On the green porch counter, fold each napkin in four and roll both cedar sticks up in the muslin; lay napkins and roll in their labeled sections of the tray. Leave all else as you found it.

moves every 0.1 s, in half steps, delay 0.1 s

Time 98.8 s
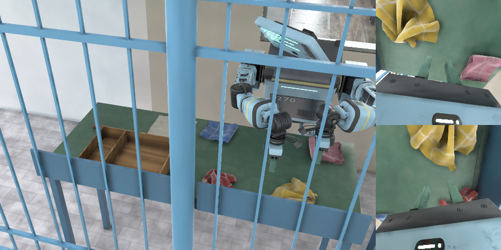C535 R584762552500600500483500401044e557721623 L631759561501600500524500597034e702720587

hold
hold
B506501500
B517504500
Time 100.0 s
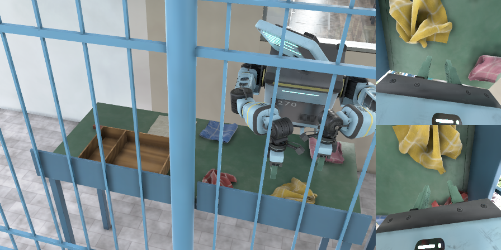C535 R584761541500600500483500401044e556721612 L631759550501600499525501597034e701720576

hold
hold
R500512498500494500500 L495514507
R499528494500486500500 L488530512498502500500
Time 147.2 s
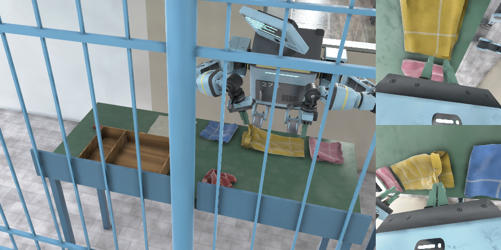C535 R569766635536593489411537525002e497739693 L636778628497599487526514596024e714731629

R502506512500500498500
R504514526
R505520532499500496500
R507522531499500494500
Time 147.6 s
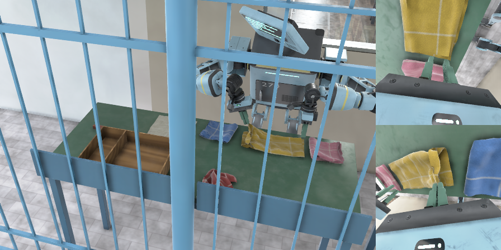C535 R570768639537592489411538525002e495740694 L636778628497599487526514596024e714731629

R507528531499498494500
R505532532499498494500e483510531
R504538528499500494500e485514531
R504540524499500494500
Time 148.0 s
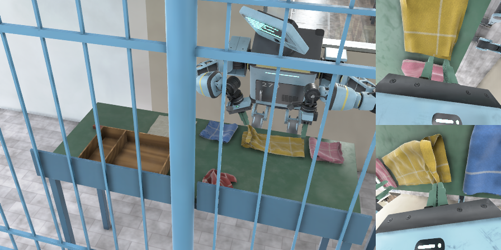C535 R571775646541591489413542524002e492744700 L636778628497599487526513596024e714731629

R505540517497500494500
R504538510497500494500
R501536506
R501532504500500498500
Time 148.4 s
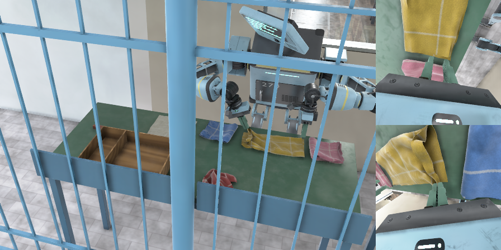C535 R572783649545589487415546524002e490748706 L636778628497599487526514596024e714731629

R500518502
hold
hold
L493498495500510500500
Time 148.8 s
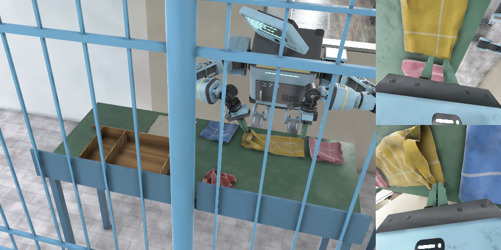C535 R572786649545588487415547524002e490750707 L636778628497599487526514596024e714731629

L484494488500520500497
L480494487500522500500
L480494487500524500500
L480492487500526500500
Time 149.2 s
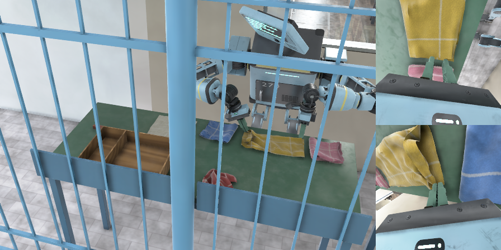C535 R572786649545588487415547524002e490750707 L633777626495599487539513591021e712731629

L478492487500526500497
L476494488500528500500e481490495
L474494486500530500500
L474494486500532500500
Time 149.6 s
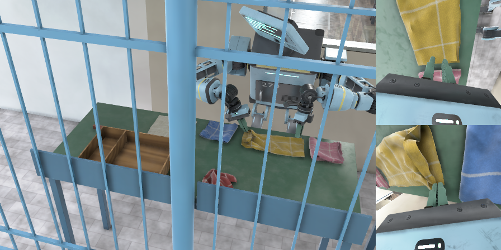C535 R572786649545588487415547524002e490750707 L628775623493599489557513581018e708730628

L472494488500532500496
L470498489500534500500
L468500489500536502500
L468500489500536502500
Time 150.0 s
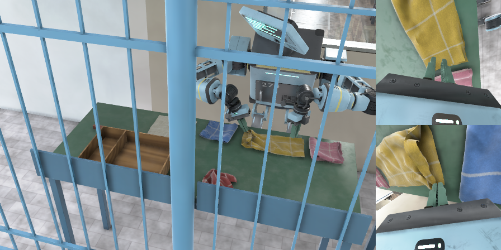C535 R572786649545588487415547524002e490750707 L621774620491599491576513564014e703730626

L466500489500536502496
L466500489503536504500
L464500489503536504500
L464500491501536504500
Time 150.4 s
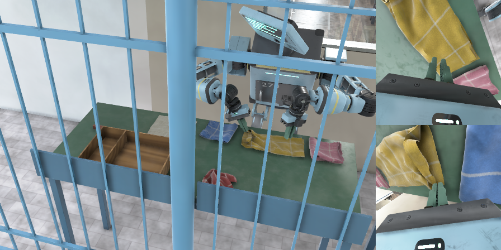C535 R572786649545588487415547524002e490750707 L614774618487599496590513542010e698731625

L465500493501536504500
L465500495501536504500e467498497
L465500497500534502497
R500500500 L465500499500532502500
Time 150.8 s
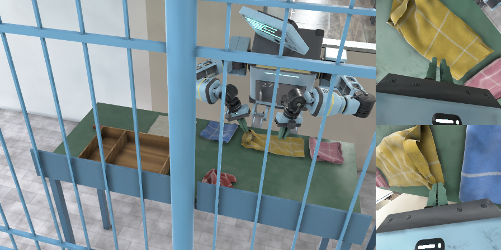C535 R572786649545588487415547524002e490750707 L606774616484599501597515516010e691732625

L466500503501530504500
L464502504499528506500
L462504504499526508495
L462508506497522509500
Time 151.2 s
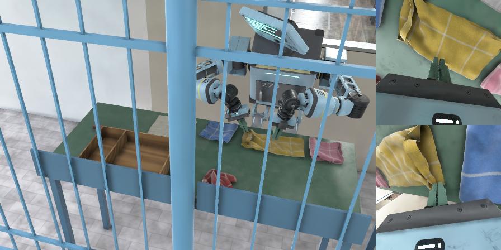C535 R572786649545588487415547524002e490750707 L599774617482598505598518494000e685733624

L461508508497522509500
L461508508497522509500
L465508508497520509500
L479506505
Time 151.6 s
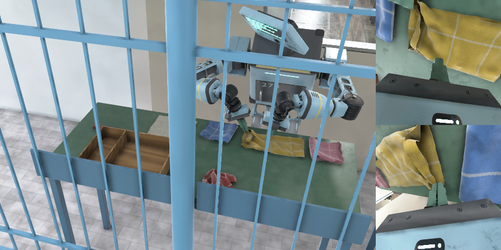C535 R572786649545588487415547524002e490750707 L590776618477597507594524478000e679735625

L492502501498504502500
hold
hold
L499508506504500499500
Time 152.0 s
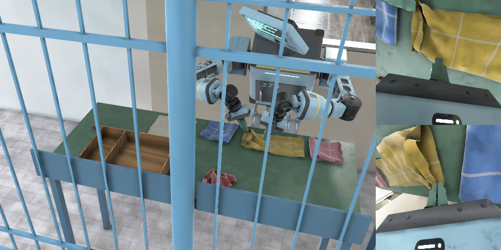C535 R572786649545588487415547524002e490750707 L588777618475597506593525474000e677736625

L496516511506500499500e494502501
L494520513506502499500
L494518513506502499500
L492518515508502497500
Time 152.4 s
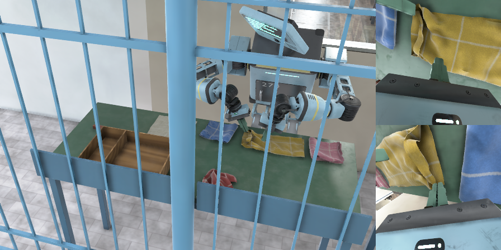C535 R572786649545588487415547524002e490750707 L587780621476597510593526474000e676737625

L490516514508502497500
L488516512508502497500
L487516510508502499500
L483514511508502499500
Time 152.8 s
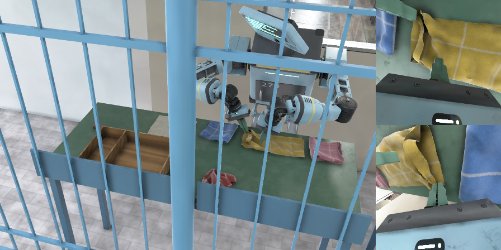C535 R572786649545588487415547524002e490750707 L585783623478596516593525474000e673739626

L481512509506502499500
L477512508
L475512508
L473508508
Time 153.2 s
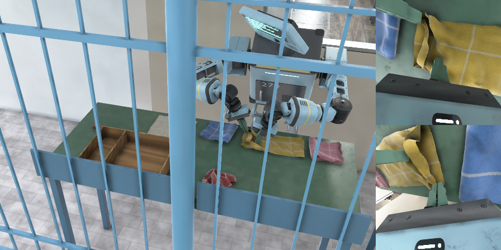C535 R572786649545588487415547524002e490750707 L581786625479596520593526474000e669741627

L471504507
L468502503
L467502499
L469502497
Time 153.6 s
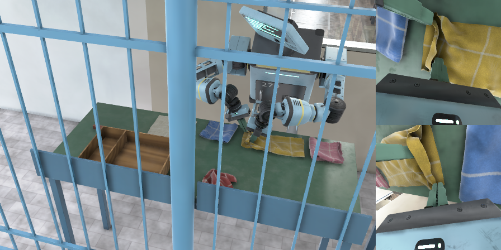C535 R572786649545588487415547524002e490750707 L574787626479596520593526474000e662742628

L469500493
L468500489496498503500
L468500487495498505500
L469500485495498505500
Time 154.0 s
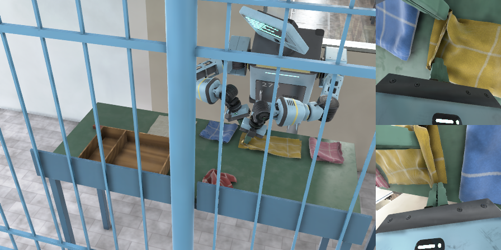C535 R572786649545588487415547524002e490750707 L567787624478596518593526475000e655742630

L471500482495498505500
L475500480493498505500
L477498479493498505500e485488506
L478494475493498505500
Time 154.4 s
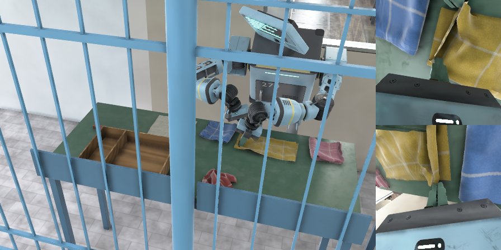C535 R572786649545588487415547524002e490750707 L561787620474596514592529474000e650741633

L480492475493498505500
L485490480494498503500
L490488487494496503500
L495486493
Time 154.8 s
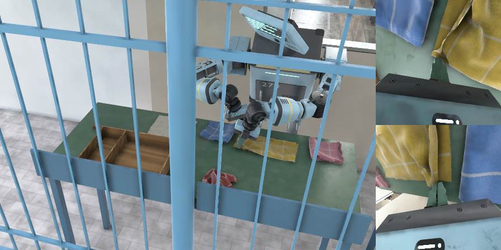C535 R572786649545588487415547524002e490750707 L558785616472595509592530475000e647739634

L500484498498500498500
L502480500
L502480500499500496500
L504478499
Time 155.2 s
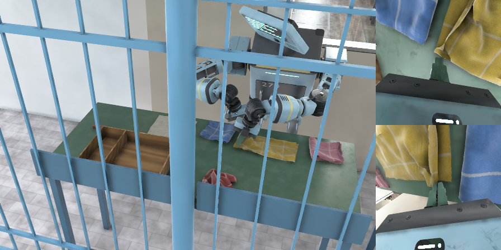C535 R572786649545588487415547524002e490750707 L557782615472596508592529475000e646736634

L504478499500500498500
L504486499
L502496500
hold
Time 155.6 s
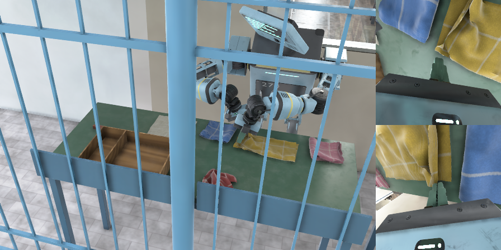C535 R572786649545588487415547524002e490750707 L558778615473596507593528475000e646734634

hold
L505500505499500496511
L510502513499500494525
L513502518501502494500
L515502518503502493521
L513502518503500491500
